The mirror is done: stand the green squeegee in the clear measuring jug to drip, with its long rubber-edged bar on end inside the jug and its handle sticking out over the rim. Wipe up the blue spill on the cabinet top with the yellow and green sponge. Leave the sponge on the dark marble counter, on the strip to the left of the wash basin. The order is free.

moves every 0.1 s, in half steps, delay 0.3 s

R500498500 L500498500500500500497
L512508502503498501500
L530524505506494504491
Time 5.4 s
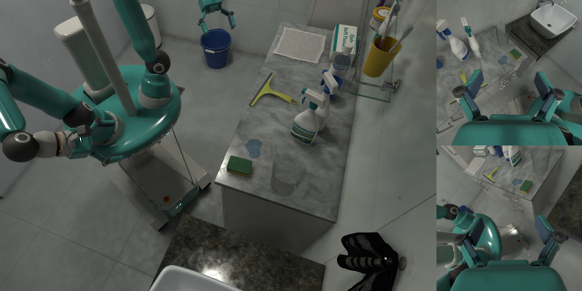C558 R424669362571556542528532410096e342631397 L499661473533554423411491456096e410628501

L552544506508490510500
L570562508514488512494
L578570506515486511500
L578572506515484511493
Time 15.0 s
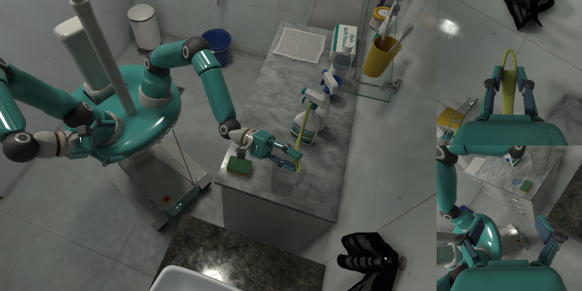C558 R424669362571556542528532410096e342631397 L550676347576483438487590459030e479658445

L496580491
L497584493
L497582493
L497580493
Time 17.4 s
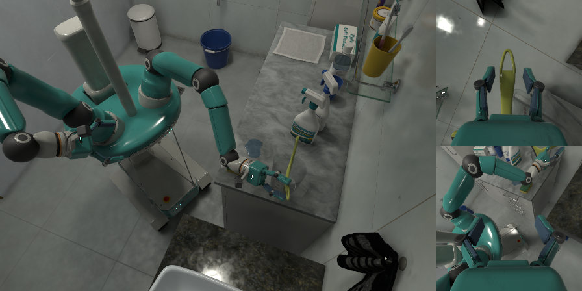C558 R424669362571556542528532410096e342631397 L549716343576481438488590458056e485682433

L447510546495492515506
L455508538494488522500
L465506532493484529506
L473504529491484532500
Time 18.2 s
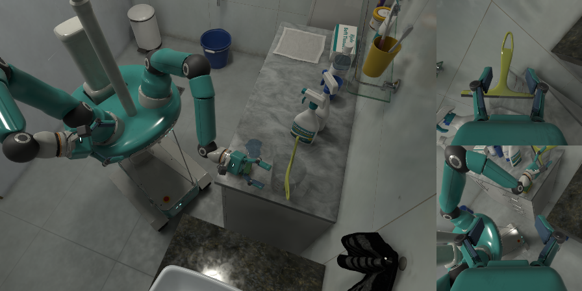C558 R424669362571556542528532410096e342631397 L533720358587501450470581449070e477667435

L479510528491482530504
L480510530491484530500
L479510528491484532505
L479510528491482532500
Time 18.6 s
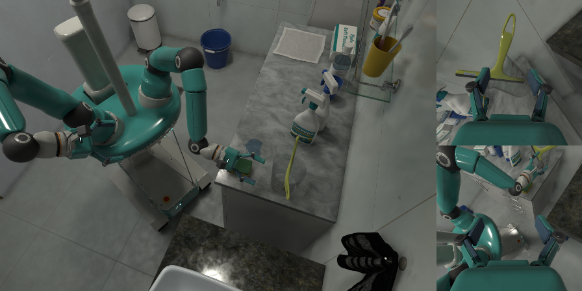C558 R424669362571556542528532410096e342631397 L528723364590518461460568439077e472660436

L479512528491484530504
L478514526491484530500
L480514526491484530504
L480516526491484530500
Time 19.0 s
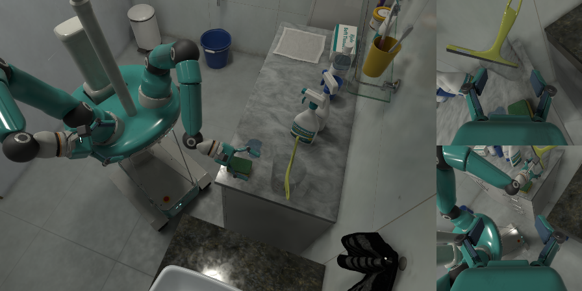C558 R424669362571556542528532410096e342631397 L523726371587539471453551428086e469655440

L479516528491484530500
L478516526491484530500
L478514526489484531500
L478516526489484531500
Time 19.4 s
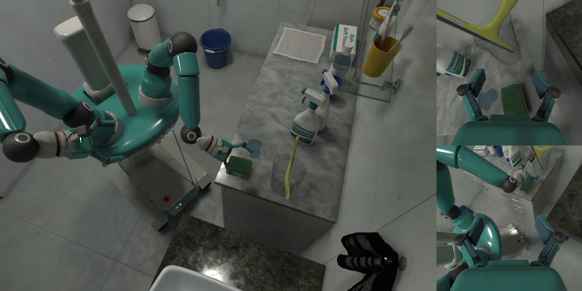C558 R424669362571556542528532410096e342631397 L518730377580556478453535419090e468651443

L480516526491484530500
L480516524491484530500
L480514524491484530500
L480516526491484530500
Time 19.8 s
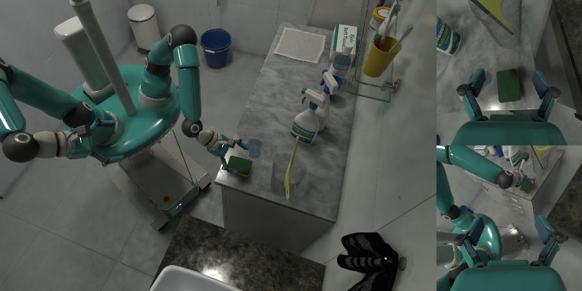C558 R424669362571556542528532410096e342631397 L514734382567572481457517411090e468648448

L480514526491484530500
L485510521494488522500
L491506515495492515500
L494502507
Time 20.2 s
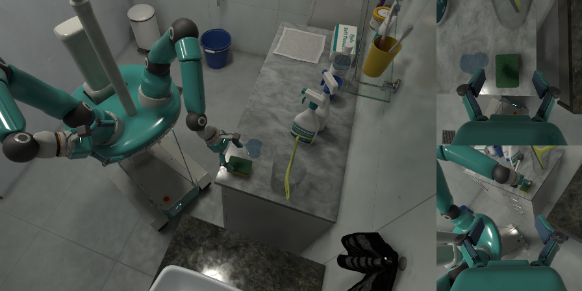C558 R424669362571556542528532410096e342631397 L510738387552584483466502406090e470646453

L498498501499498503500
hold
hold
L506520500503500501500
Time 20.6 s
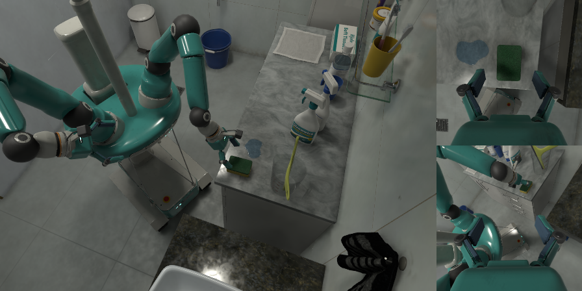C558 R424669362571556542528532410096e342631397 L509739389549586483469499405090e471645455

L512544497
L519560494503502501500
L521560493
L517548495500500500500
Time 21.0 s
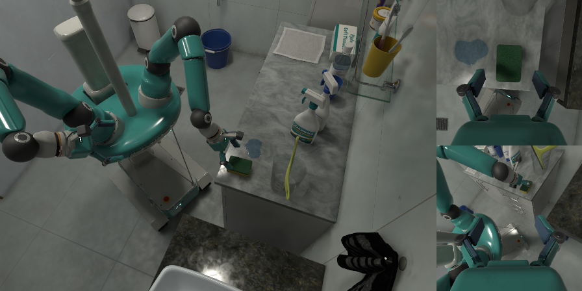C558 R424669362571556542528532410096e342631397 L511746388548586484469500405090e472648452

L514530496
L507512497
L502500499
hold
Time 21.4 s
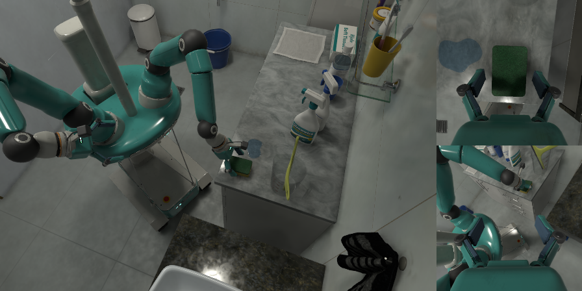C558 R424669362571556542528532410096e342631397 L514755387547587485469501405090e477655447

L498496501500500500460
hold
hold
hold
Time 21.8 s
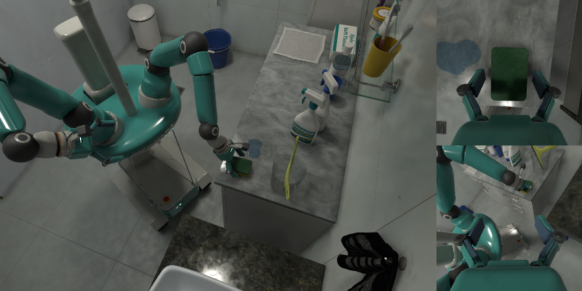C558 R424669362571556542528532410096e342631397 L515755387548587485469500405086e477655447

hold
hold
hold
hold
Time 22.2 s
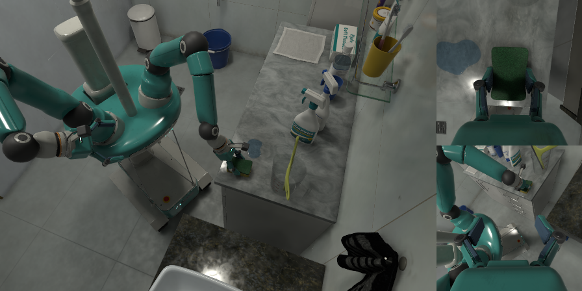C558 R424669362571556542528532410096e342631397 L514755387548587485469500405052e477655447

L501484502498502501500
L504468505497502499500
L518462518
L533464532499496498500
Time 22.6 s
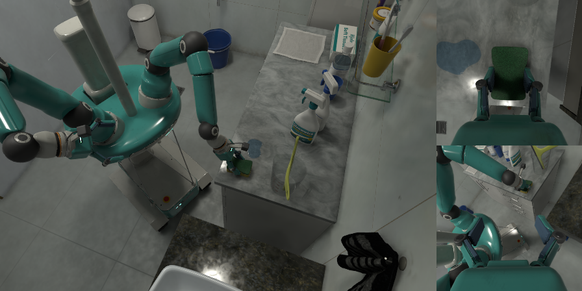C558 R424669362571556542528532410096e342631397 L515753387547587483468499405051e477654448

L544478544500492500500
L549494549501492502500
L538500539503494501500
L524498527503496501500
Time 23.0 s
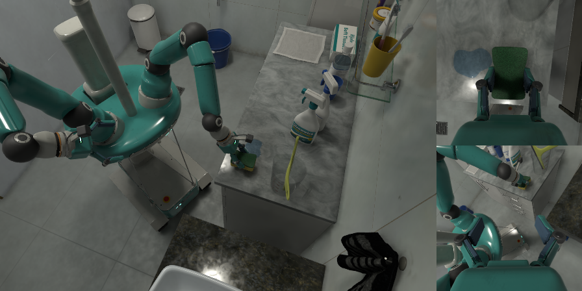C558 R424669362571556542528532410096e342631397 L521748393548586484471499404051e478651455

L512496512
L503498503500498500500
L500498500
hold
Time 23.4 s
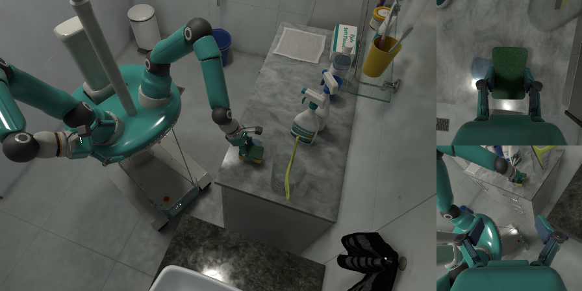C558 R424669362571556542528532410096e342631397 L527748399548587487474500404051e481651458

L498500501
L500518504
L501536508
L501536508
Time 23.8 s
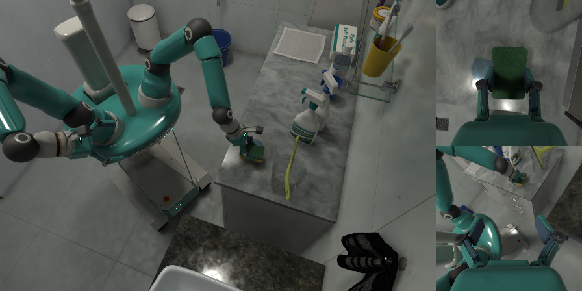C558 R424669362571556542528532410096e342631397 L527748399548587487474500403051e481651458

L501526508
L502512514
L503504523
L508502529
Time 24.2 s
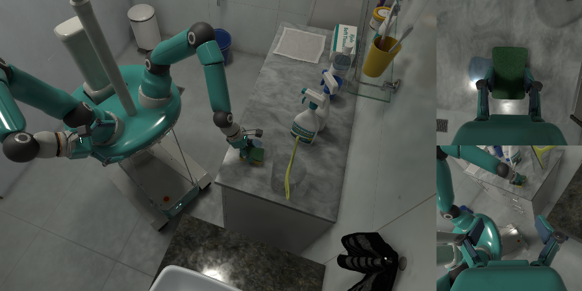C558 R424669362571556542528532410096e342631397 L528756401548587487474500403052e483654456

L510502535
L510502539
L511502541
L511502541
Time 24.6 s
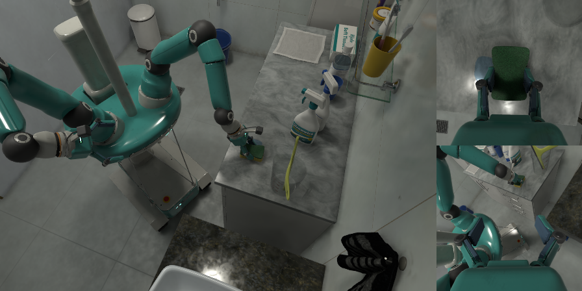C558 R424669362571556542528532410096e342631397 L529756406548587487474500403052e484653460

L511498541
L508490536
L507480527
L510476535
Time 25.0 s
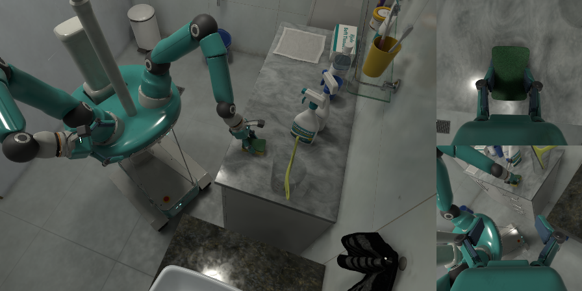C558 R424669362571556542528532410096e342631397 L531756414548587487474500403052e485651466

L513478547
L511494547
L510510539
L506518519
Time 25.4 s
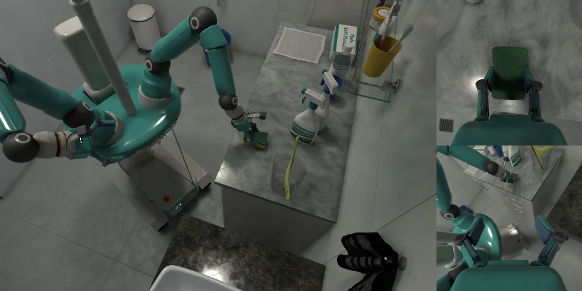C558 R424669362571556542528532410096e342631397 L534752423548587487474500403051e484648473

L500520500
L496512491
L495504487
L495502487
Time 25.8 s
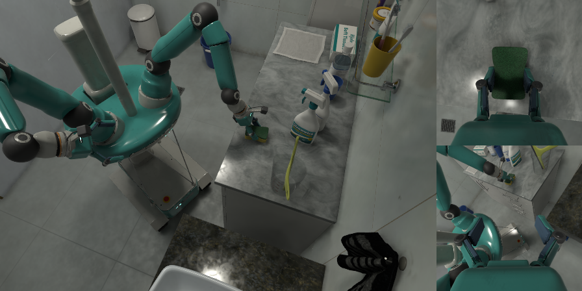C558 R424669362571556542528532410096e342631397 L535756427548587487474500403052e486649475

L496502484
L495502483
L494502481
L493500477
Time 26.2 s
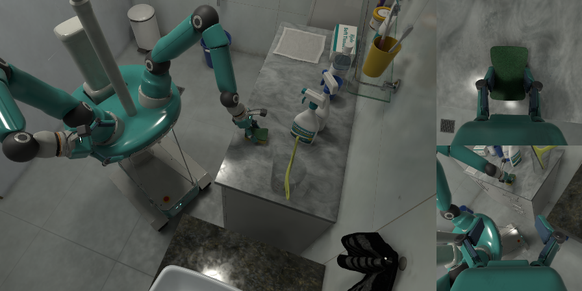C558 R424669362571556542528532410096e342631397 L534756424548587487474500403052e486650473

L491500473
L491502469
L489502463
L488500460
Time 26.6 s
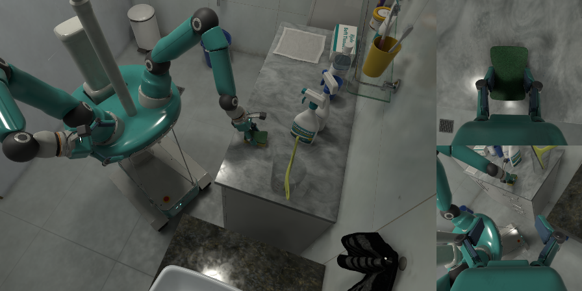C558 R424669362571556542528532410096e342631397 L533756420548587488474500403052e486650470

L486500456
L488502455
L487502453
L487500453
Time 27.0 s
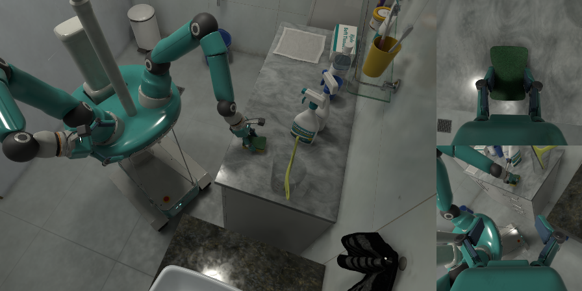C558 R424669362571556542528532410096e342631397 L530756411548587488474500403052e485652464

L486494456
L488464462
L492434471
L493430479
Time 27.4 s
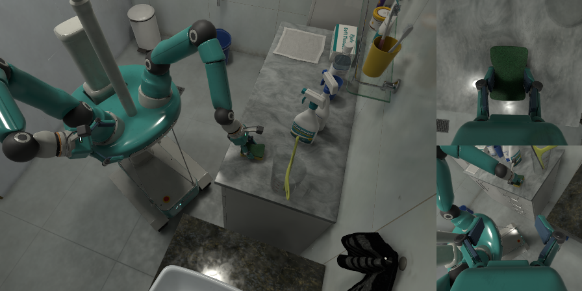C558 R424669362571556542528532410096e342631397 L528755403548587488474500403052e484654458

L493446488
L497470493
hold
hold
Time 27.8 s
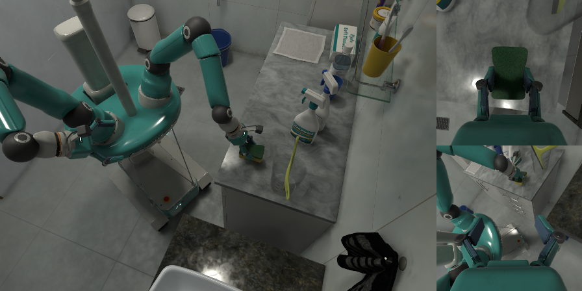C558 R424669362571556542528532410096e342631397 L527742397548587487474500403051e479649459

hold
L494498490497508497500
L487496473492516497500
L478494457490522496500
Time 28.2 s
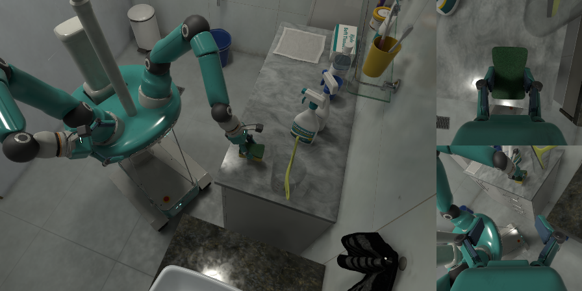C558 R424669362571556542528532410096e342631397 L527742397548587487474500403051e478649459

L472494449486528493500
L468496444484532494500
L467494442484534494500
L468494439484534494500
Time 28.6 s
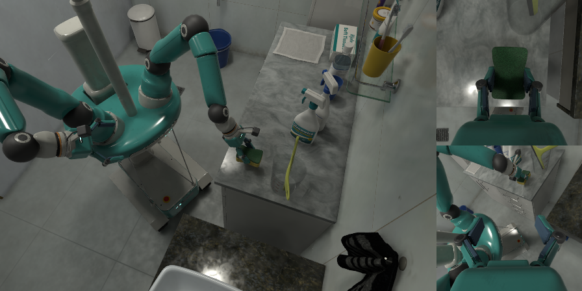C558 R424669362571556542528532410096e342631397 L521741387548583470456493411051e477648458

L466494438485534495500
L463494437486534497500
L463496437486534497500
L461498436488534498500
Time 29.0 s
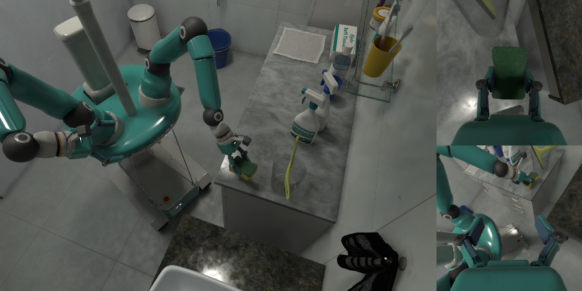C558 R424669362571556542528532410096e342631397 L515741375542577452437487424051e477649456

L460498434489534500500
L460502434491536499500
L459504433494536500500
L459506433496536500500
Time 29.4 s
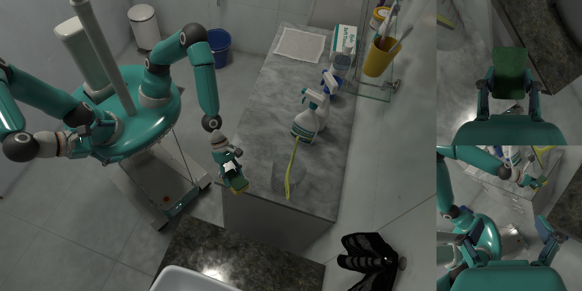C558 R424669362571556542528532410096e342631397 L506741361528572436419482444051e477652451

L459508433499534498500
L460512430504534498500
L460518430507536497500
L459526428513536495500
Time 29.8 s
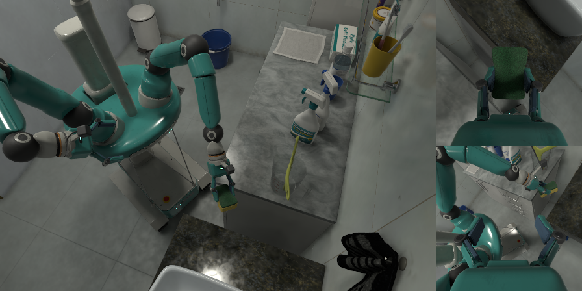C558 R424669362571556542528532410096e342631397 L496744344508570429406482471051e477659442

L459530428514532492500
L456530431516528487500
L454530437520526485500
L454534446519520483500
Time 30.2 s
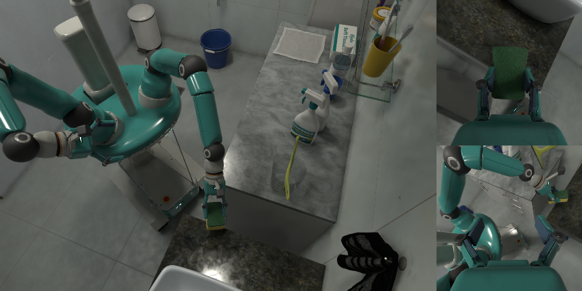C558 R424669362571556542528532410096e342631397 L487751329494577437401488494051e474672429

L457540455515514485500
L471544471511508489500
L486544486505504496500
L494536496
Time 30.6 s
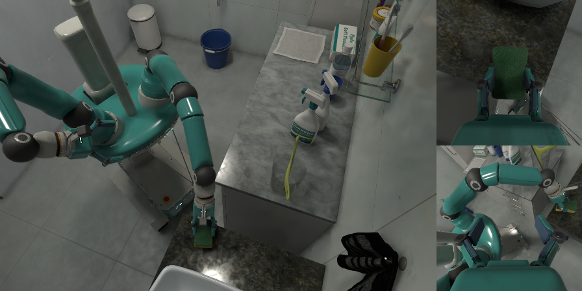C558 R424669362571556542528532410096e342631397 L478759318495585448400498507051e463690416

L499526498
L500512500499500498500
hold
hold
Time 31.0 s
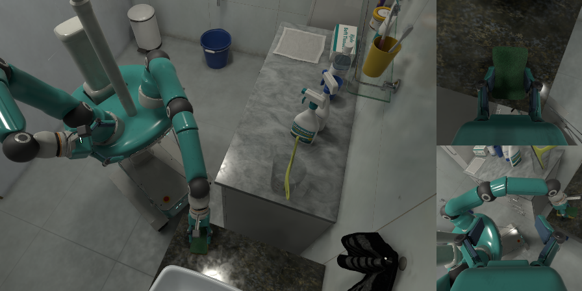C558 R424669362571556542528532410096e342631397 L476768316495587450400500509052e461699413

hold
L500500500500500500538
hold
hold
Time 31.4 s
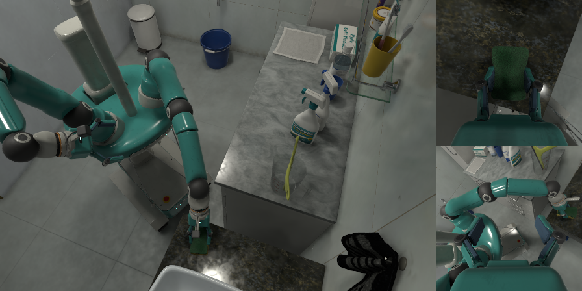C558 R424669362571556542528532410096e342631397 L476768316496587450400500509052e461699413

hold
hold
hold
hold
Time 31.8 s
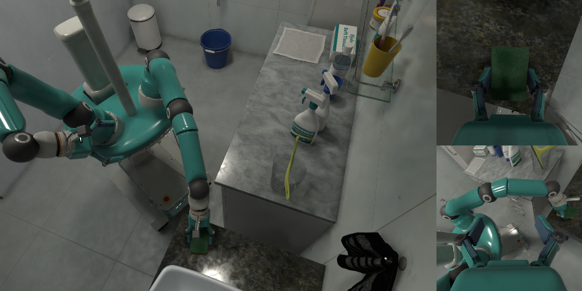C558 R424669362571556542528532410096e342631397 L476768316496587451400500509077e461700412

hold
L500488506
L500470515503500501500
L501446523
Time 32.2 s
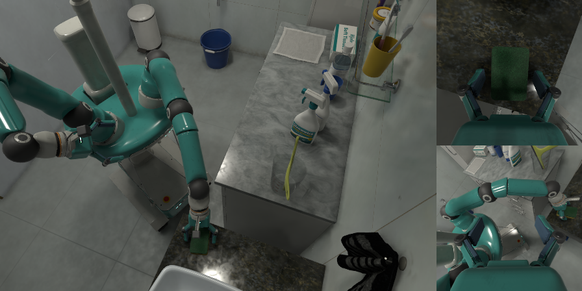C558 R424669362571556542528532410096e342631397 L476768317496587451400500509090e461699412

L500424532503502501500
L503410540
L503408544500500500500
L501420539
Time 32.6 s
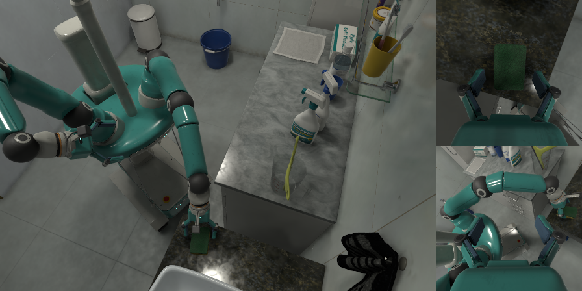C558 R424669362571556542528532410096e342631397 L477755322495587452400500509090e463686416

L501440528498500501500
L501464517
L501484508
hold
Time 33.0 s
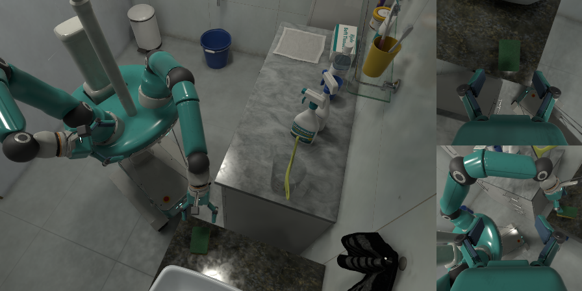C558 R424669362571556542528532410096e342631397 L477741329495587451400500509090e465669425

hold
hold
hold
hold
